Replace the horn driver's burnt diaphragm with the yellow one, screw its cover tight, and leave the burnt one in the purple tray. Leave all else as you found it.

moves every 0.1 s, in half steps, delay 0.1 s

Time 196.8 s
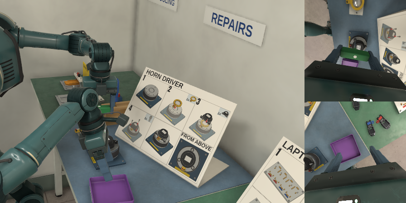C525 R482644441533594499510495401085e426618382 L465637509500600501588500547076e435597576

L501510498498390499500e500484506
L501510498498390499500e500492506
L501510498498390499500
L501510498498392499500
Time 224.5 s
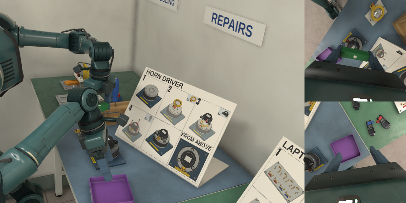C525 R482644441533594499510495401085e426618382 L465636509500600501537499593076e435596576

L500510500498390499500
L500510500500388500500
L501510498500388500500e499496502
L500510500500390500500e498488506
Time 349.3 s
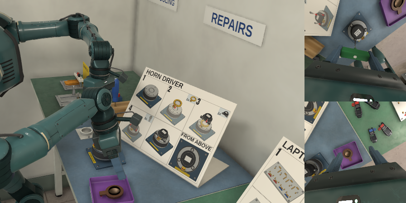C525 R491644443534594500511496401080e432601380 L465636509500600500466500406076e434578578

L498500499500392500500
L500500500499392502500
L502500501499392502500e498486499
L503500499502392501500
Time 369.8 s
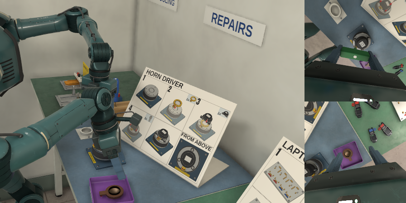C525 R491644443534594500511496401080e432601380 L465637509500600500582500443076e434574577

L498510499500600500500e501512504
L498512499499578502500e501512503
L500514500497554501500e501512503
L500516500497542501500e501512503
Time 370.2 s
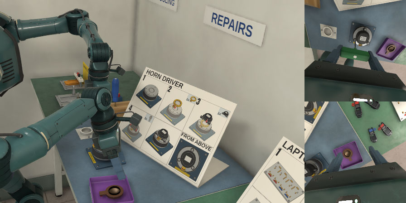C525 R491644443534594500511496401080e432601380 L465637509501600501534500406076e434576577

L500516500499540502500
L500516500499540502500
L498516499499540502500
L497516501497538501500
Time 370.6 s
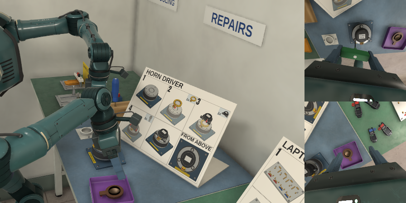C525 R491644443534594500511496401080e432601380 L465637509500600501506501400076e434577577

L499516502497540501500
L500516500499540502500
L500516500499540502500
L500516500499540502500e499504504
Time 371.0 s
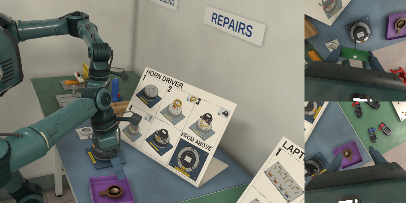C525 R491644443534594500511496401080e432601380 L465637509500600500478500402076e435578578

L499516502499538502500
L498516499499538502500
L497516501499538502500
L499516502499524502500
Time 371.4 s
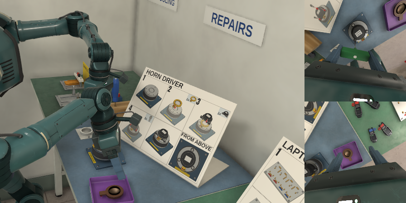C525 R491644443534594500511496401080e432601380 L465637509500600500452500412076e435578578

L499516502499510502500
hold
hold
L500502500
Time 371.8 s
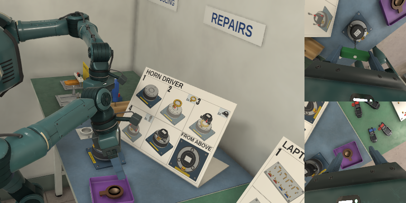C525 R491644443534594500511496401080e432601380 L465637509500600500446500416076e434578578

L500486500499500502500
L498468499499494502500
L499452502500488500500
L502444511500482500500
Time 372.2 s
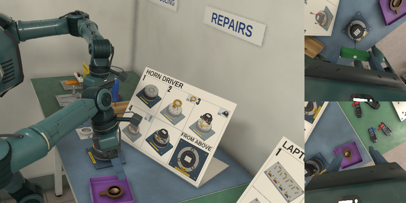C525 R491644443534594500511496401080e432601380 L465632509500600500450500414076e434576578

L508442524500476500500e488466515
L517460553500472500500e481472536
L525480581500472500500
L528492595500474500500
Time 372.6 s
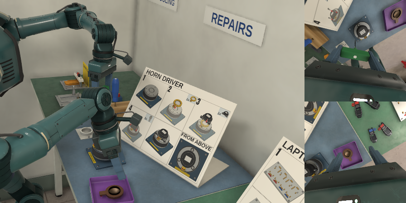C525 R491644443534594500511496401080e432601380 L468623520500600499467499406076e430571585

L529492597502474501500
L530492595502472501500
L530492595500472500500e471498547
L530494595500474500500e473496539
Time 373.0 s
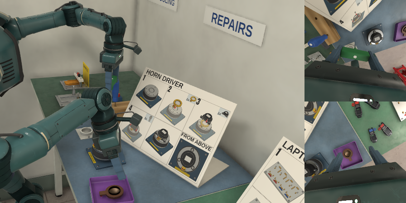C525 R491644443534594500511496401080e432600380 L475621540500600499487499401076e424571596

L528492595502474501500
L530492595502472501500
L533494594501472498500
L533498592501474498500
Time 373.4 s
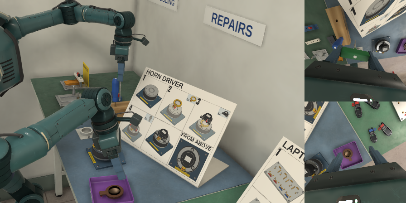C525 R491644443534594500511496401080e432601380 L481620561500600499507499400076e420572603

L532498590500474500500e489500513
L536502585498472499500e493500508
L537506581497472497500
L531520564498474499500
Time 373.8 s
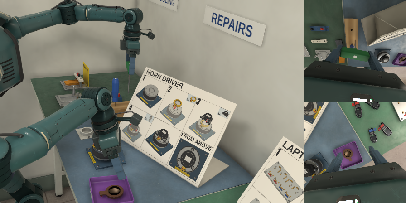C525 R491644443534594500511496401080e432600380 L489620579501600498527498404076e418573606

L523532542500474500500
L516544514500478500500
L510548497500486500500
L505544491500492500500
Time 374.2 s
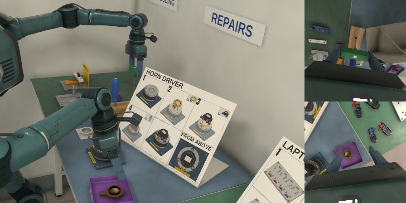C525 R491644443534594500511496401080e432600380 L493628584501600497542497409076e420578605

L503534492
L502518494
L501506498
hold
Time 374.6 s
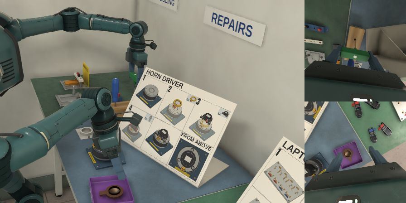C525 R491644443534594500511496401080e432600380 L493633583501600497543497410076e420580605

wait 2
L499504502
L499512502
L499520502
L500528500
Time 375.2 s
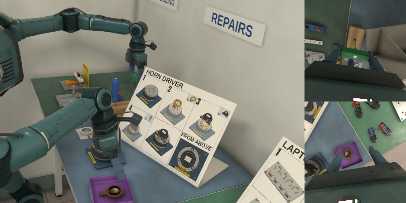C525 R491644443534594500511496401080e432600380 L493635583501600497543497410076e420581605

L500542500e497510501
L500552500
L500554500
L500550500
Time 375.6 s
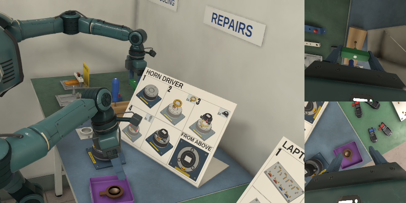C525 R491644443534594500511496401080e432601380 L493644583501600497543497410076e420585605

L500536500
L501520498
L500510500
L500502500
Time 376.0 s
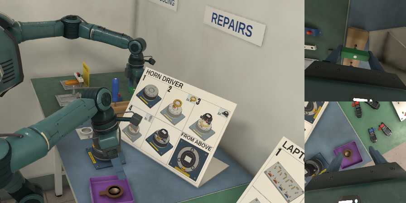C525 R491644443534594500511496401080e432601380 L493651583501600497543497410076e421588605

hold
hold
L500502500500500500519
hold
hold
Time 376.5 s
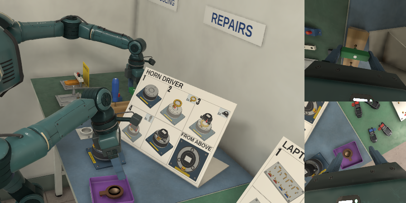C525 R491644443534594500511496401080e432601380 L493651583501600497543497410086e421588605

hold
hold
hold
L499482502
L499462504
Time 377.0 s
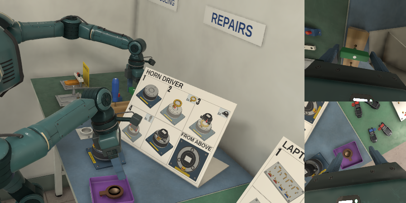C525 R491644443534594500511496401080e432601380 L493651583501600497543497410095e420587605

L499446504
L495440509
L487432525
L475432542501500498500e469464529
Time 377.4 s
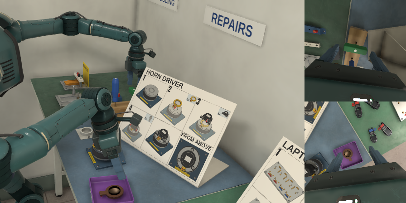C525 R491644443534594500511496401080e432601380 L492639585501600497543497410095e418582607

L470438544507500487500e448466545
L466446541512500477500e435470553
L466450537515500469500
L463450534514500467500
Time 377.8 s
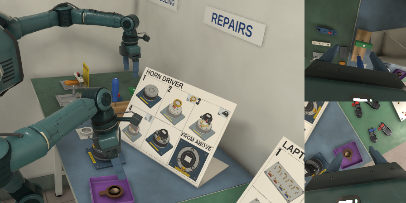C525 R491644443534594500511496401080e432600380 L486626594513599503543497410095e405576618

L467456529512500472500
L475466523510498478500
L487482512
L496494505501500496500
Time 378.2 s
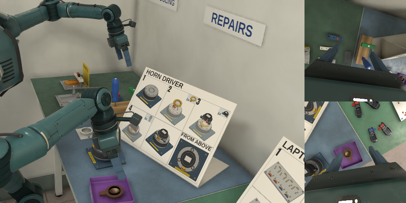C525 R491644443534594500511496401080e432600380 L479618600532594512543497410095e393575624

hold
hold
hold
hold
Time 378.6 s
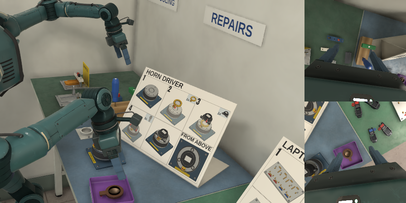C525 R491644443534594500511496401080e432600380 L479618600532594512543496410095e393575624

hold
hold
hold
hold
